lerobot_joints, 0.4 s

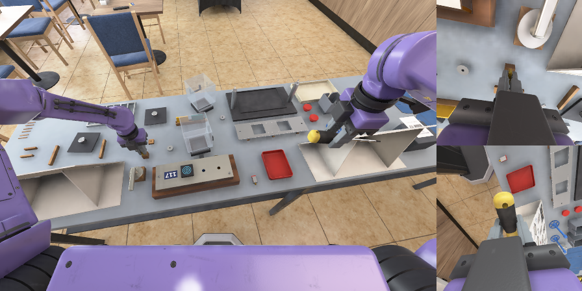R joints 133 78 69 126 -25 -127 4, 379 -300 318, 0 0 -100, 100 0 0, 32. L joints 125 30 10 98 -37 -41 -138, 499 326 50, 0 0 -100, -16 99 0, 7. Torso joints 841. Base. Head 0 57. Camera 120 0 683, 54 0 -84, 0 -100 0
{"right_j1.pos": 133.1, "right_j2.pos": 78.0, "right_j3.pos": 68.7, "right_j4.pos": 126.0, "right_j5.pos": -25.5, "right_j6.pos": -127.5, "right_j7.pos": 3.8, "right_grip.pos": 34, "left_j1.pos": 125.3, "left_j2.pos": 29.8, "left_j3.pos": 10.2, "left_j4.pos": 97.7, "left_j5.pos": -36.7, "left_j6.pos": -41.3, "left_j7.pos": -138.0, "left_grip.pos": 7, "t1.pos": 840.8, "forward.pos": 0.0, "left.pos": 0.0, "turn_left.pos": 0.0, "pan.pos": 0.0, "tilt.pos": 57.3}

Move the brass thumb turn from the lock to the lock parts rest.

{"right_j1.pos": 133.2, "right_j2.pos": 78.0, "right_j3.pos": 68.7, "right_j4.pos": 126.0, "right_j5.pos": -25.4, "right_j6.pos": -127.5, "right_j7.pos": 3.9, "right_grip.pos": 23, "left_j1.pos": 124.4, "left_j2.pos": 29.6, "left_j3.pos": 10.4, "left_j4.pos": 97.2, "left_j5.pos": -36.9, "left_j6.pos": -40.8, "left_j7.pos": -138.1, "left_grip.pos": 25, "t1.pos": 840.8, "forward.pos": 0.0, "left.pos": 0.0, "turn_left.pos": 0.0, "pan.pos": 0.0, "tilt.pos": 57.3}
